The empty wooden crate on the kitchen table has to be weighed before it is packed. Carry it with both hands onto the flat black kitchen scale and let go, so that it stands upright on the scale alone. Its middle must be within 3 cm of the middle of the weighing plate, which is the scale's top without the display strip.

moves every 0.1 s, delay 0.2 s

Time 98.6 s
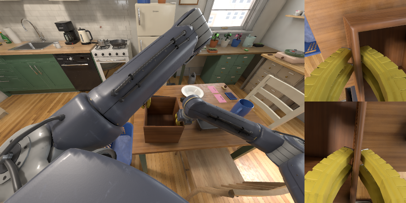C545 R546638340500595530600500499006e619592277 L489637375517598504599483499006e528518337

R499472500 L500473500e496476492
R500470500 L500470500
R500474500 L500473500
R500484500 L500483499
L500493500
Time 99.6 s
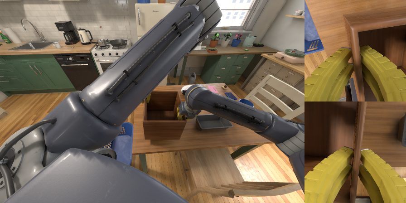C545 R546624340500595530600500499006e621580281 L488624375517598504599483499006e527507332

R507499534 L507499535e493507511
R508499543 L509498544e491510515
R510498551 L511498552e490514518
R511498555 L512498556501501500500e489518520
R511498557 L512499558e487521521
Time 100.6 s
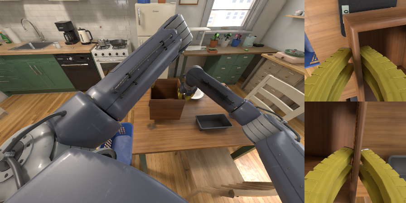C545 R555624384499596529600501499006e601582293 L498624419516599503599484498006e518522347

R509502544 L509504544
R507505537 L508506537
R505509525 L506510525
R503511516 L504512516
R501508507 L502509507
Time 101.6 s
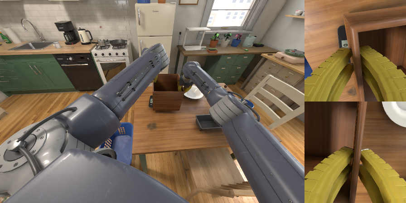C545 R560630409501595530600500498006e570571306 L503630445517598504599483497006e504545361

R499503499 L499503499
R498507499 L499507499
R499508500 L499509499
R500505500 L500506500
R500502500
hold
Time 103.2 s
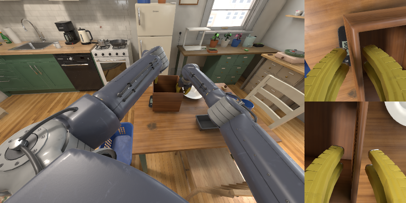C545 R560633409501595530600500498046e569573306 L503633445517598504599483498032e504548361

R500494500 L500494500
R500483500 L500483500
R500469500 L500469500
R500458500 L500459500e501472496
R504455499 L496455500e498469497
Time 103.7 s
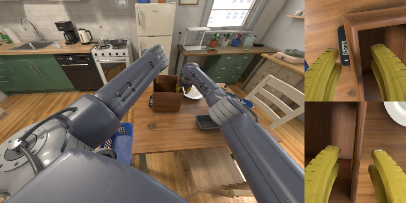C545 R560630409501595530600500498051e570572305 L503630445518598504598482498051e504546361

R511456499 L490456500e495470498
R516465499 L484465500
R517475500 L482475501
R514485500 L484485500
R509494500
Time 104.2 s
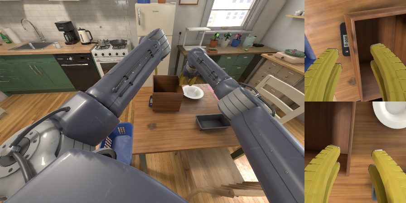C545 R563609409501595530600500498051e575562306 L499610445518598504598482498051e503531360

hold
hold
hold
hold
hold
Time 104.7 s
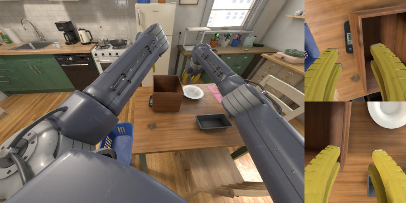C545 R567606409501595530600500498051e576559306 L495606445518598504598482498051e501529360

hold
hold
hold
hold
hold
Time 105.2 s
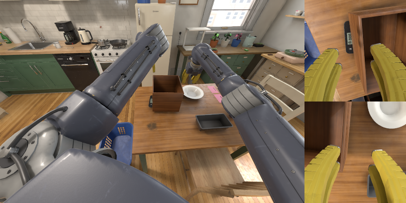C545 R567606409501595530600500498051e576559306 L495606445518598504598482498051e501529360

hold
hold
hold
hold
hold
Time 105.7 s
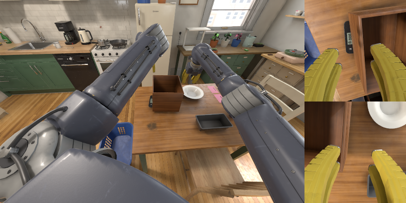C545 R567606409501595530600500498051e576559306 L495606445518598504598482498051e501529360

done
